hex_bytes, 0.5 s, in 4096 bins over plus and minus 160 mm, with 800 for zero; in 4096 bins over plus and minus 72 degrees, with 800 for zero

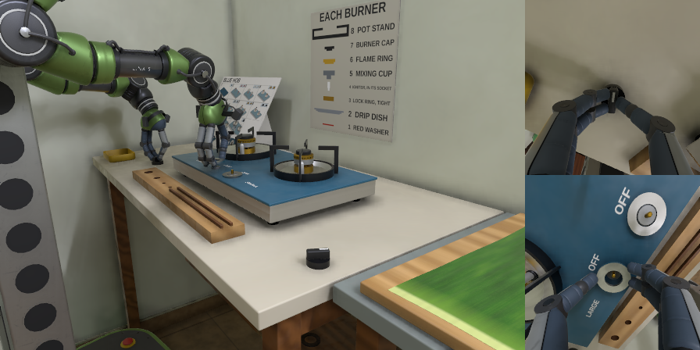R -125 226 978, 0 100 0, -42 0 -91, 41, tips 0 -29 145, 12 28 147, -12 29 147. L -360 282 1281, 0 100 0, 89 0 -46, 7, tips 0 12 145, 12 -11 146, -12 -12 146. Base. Camera 1131, -1 27 96, 100 3 0

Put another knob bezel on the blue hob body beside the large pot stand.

802803874800800800CB9800800800800800800800800800800800800800800800FFF800800800800800800800800800800800800
